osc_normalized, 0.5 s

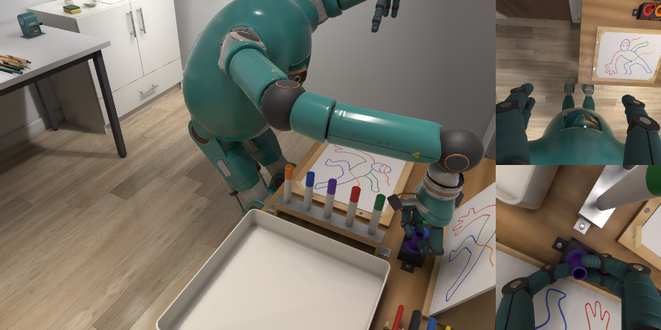R 615 -434 846, -4 8 -100, -57 81 8, 10, tips 0 -16 129, 12 11 131, -12 12 131. L 372 23 1128, 0 0 -100, 0 -100 0, 126, tips 0 75 145, 12 -74 147, -12 -74 147. Base. Camera 594 -1041 1424, -42 68 -60, 86 51 -1

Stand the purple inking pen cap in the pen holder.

[0.001, 0.005, -0.080, 0.000, 0.000, 0.000, 1.00, 0.000, -0.007, 0.002, 0.000, 0.000, 0.000, 0.000, 0.008, 0.003, 0.000, 0.000, 0.000, 0.000, 0.000, 0.000, -1.00, 0.000, 0.000, 0.000, 0.000, 0.000, 0.000, 0.000, 0.000, 0.000, 0.000, 0.000, 0.000]
